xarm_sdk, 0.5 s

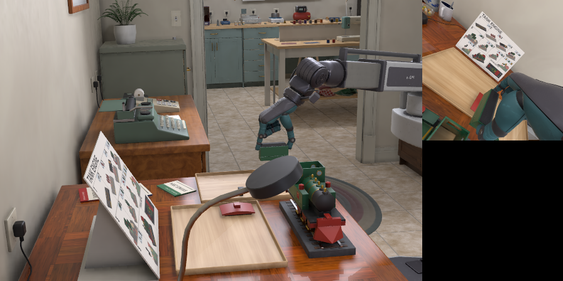R 712 259 219, 1 -1 -100, 99 -13 1, 45, tips 15 2 122, 16 92 122, 7 32 70, -8 29 64, -17 31 56. Base. Camera 1218 1713 659, -21 -94 -26, -97 23 -3
arm.set_servo_cartesian([711.7, 258.7, 219.0, 179.5, 0.7, 82.5])
arm.set_gripper_position(412)
arm.move_thumb(15.3, 2.1, 122.2)
arm.move_index(15.9, 92.0, 121.8)
arm.move_middle(6.7, 32.5, 69.6)
arm.move_ring(-7.9, 28.9, 63.9)
arm.move_little(-17.1, 31.1, 56.3)
base.move(0.0, 0.0, 0.0)

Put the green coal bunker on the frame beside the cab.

arm.set_servo_cartesian([621.9, 248.1, 203.1, 180.0, 1.6, 82.5])
arm.set_gripper_position(275)
arm.move_thumb(16.1, 28.4, 119.4)
arm.move_index(16.6, 71.1, 123.4)
arm.move_middle(6.6, 32.1, 70.2)
arm.move_ring(-8.2, 29.3, 62.5)
arm.move_little(-16.6, 31.2, 57.2)
base.move(-0.2, -0.1, 0.0)
